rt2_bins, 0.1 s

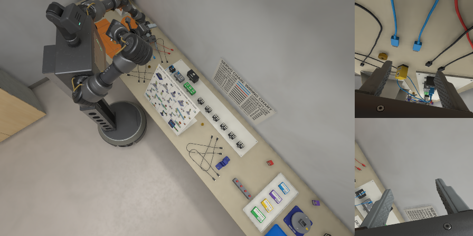R 447 128 1403, 69 58 -42, 52 0 85, 72. L 459 428 858, 17 -65 -74, 97 25 0, 72. Base. Camera 405 -735 2284, 11 31 -94, 98 -17 6

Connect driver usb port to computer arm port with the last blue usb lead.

0 128 128 128 128 128 128 89 129 124 124 128 128 128 179 128 128 128
